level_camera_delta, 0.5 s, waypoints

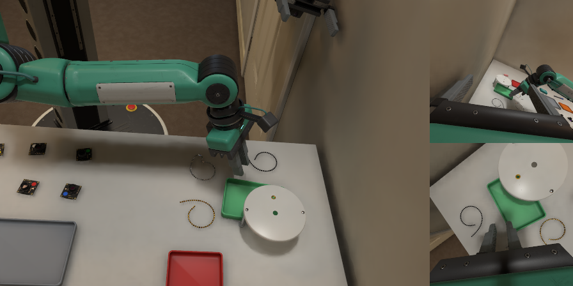R 117 612 452, 33 93 -16, -44 1 -90, 20. L 252 428 711, 4 7 -100, -97 -25 -5, 110. Camera 1467, 8 77 64, 99 -10 0

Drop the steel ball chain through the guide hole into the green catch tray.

R452504530500539502500 L500500500500500500500
